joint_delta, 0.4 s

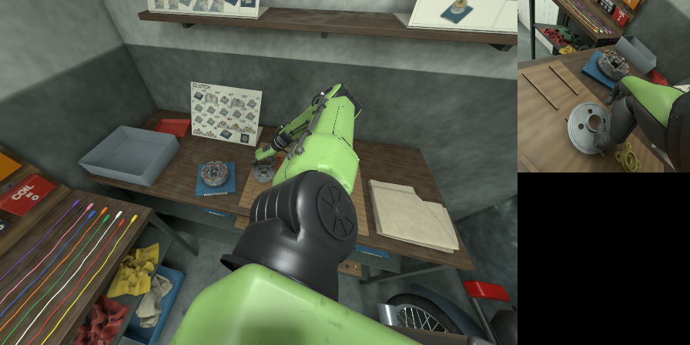R joints -57 85 70 36 65, 281 -573 63, 0 1 -100, 90 43 1, 27, tips 16 17 108, 16 76 108, 6 44 73, -10 40 65. Torso joints 824. Base. Head -66 52. Camera 80 -69 722, 25 -56 -79, -91 -41 0

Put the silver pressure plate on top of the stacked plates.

R498496498494498502t500499499i500501500m499500502r500500501 B500500500
